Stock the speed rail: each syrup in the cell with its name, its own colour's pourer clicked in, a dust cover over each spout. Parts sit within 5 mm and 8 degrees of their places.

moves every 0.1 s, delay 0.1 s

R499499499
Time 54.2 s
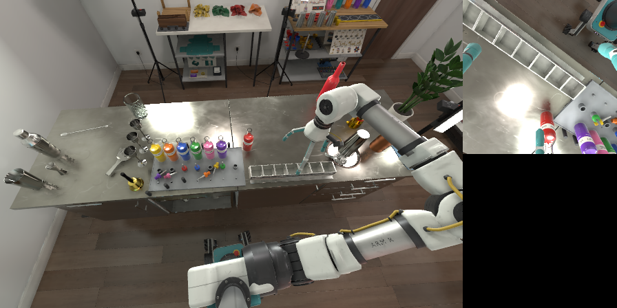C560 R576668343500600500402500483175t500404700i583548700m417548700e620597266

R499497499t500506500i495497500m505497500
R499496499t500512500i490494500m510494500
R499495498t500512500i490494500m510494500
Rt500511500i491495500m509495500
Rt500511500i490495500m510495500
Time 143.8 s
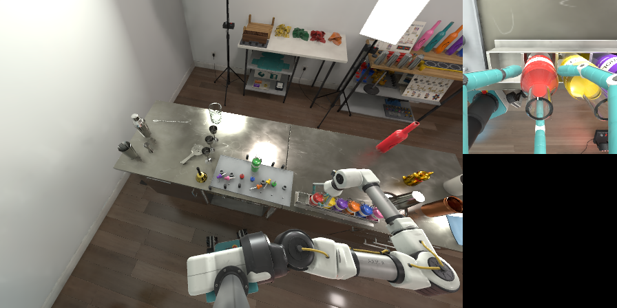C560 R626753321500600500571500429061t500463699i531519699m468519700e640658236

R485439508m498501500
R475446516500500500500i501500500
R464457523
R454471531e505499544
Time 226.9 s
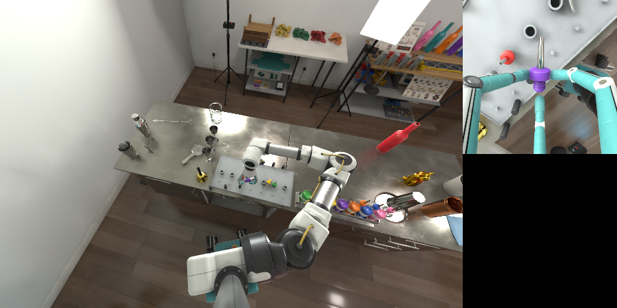C560 R526753345499600500496500400036t500478702i519512702m475514700e610663322

R560482477500505499500
R561482477499506499500
R561481477499506499500
R560481477499506500500
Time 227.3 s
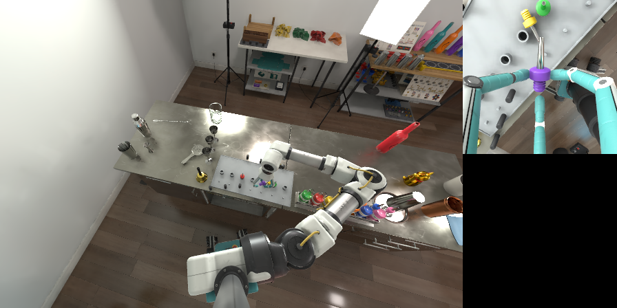C560 R547747338500600501490501401036t500478702i519512702m475514700e627660303

R560481477500506500500
R560481477500506499500
R560481477500506499500
R560481477499506499500
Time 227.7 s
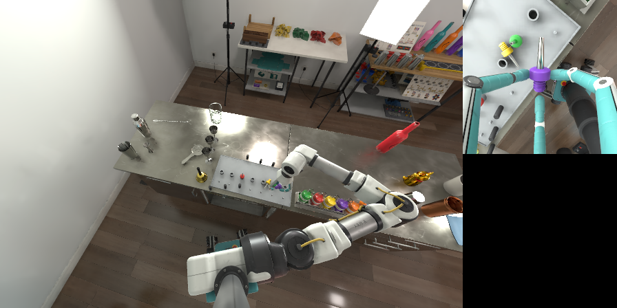C560 R567741330499600501483501401036t500478702i519512702m475514700e638657278

R559482478499506500500
R554483479499505500500
R544486483500504499500
R530490488500503499500
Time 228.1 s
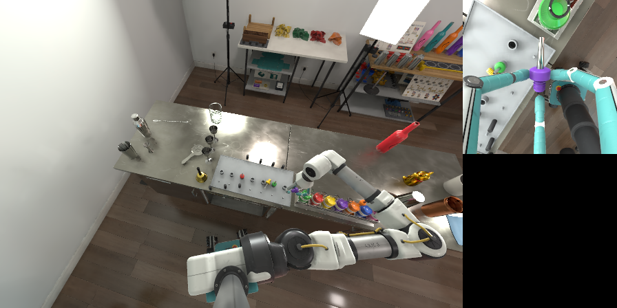C560 R587735324499600500476500403036t500478702i519512702m475514700e642655254

R515494493
hold
hold
R499499500
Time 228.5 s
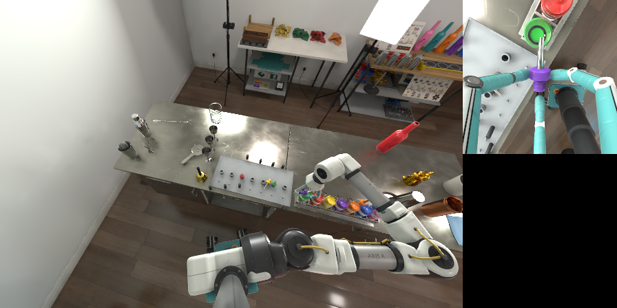C560 R595733321500600500474500404036t500478702i519512702m475514700e641654246

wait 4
R498499500
hold
hold
hold
